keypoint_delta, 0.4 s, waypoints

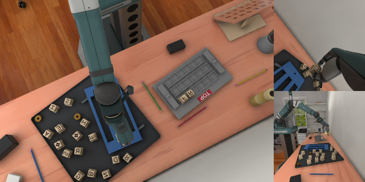R -58 874 53, -18 98 -10, 48 0 -88, 12, tips 15 27 125, 15 66 125, 7 44 72. Base. Camera 1849, 0 97 24, 100 0 0

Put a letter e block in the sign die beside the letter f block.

R526478512504501500501502509t500502499i500498499m500500500
